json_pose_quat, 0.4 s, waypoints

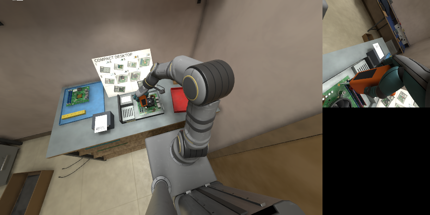R 401 148 199, 18 2 -98, -17 99 -1, 36, tips 13 13 104, 18 62 105, 3 62 105. Base. Camera 4 141 744, 48 -14 -86, -28 -96 0
{"arm": {"position": [0.401, 0.148, 0.199], "rotation": [0.091, -0.086, 0.992, 0.002], "gripper": 0.036, "thumb": [0.013, 0.013, 0.104], "index": [0.018, 0.062, 0.105], "middle": [0.003, 0.062, 0.105]}, "base": [0.000, 0.000, 0.000]}

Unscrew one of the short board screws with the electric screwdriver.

{"arm": {"position": [0.403, 0.149, 0.193], "gripper": 0.022, "thumb": [0.015, 0.041, 0.097], "index": [0.017, 0.046, 0.101], "middle": [0.003, 0.053, 0.102]}}
